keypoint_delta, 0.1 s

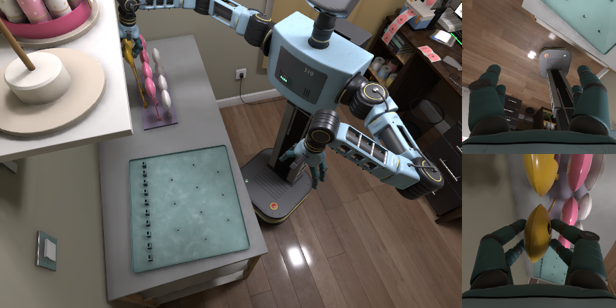R -401 797 965, -24 97 -7, 93 25 27, 33, tips 19 -24 130, 19 24 131, -19 25 131, -19 -25 131. L 251 777 420, 0 100 0, -70 0 72, 112, tips 19 66 131, 19 -66 131, -19 -66 131, -19 66 131. Base. Camera 1157, 3 86 52, 100 -3 0

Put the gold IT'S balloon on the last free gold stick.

R500507501514503503486495495t500506498i500488497m500488496r500513497 L500500500500500500500500500 B500500500
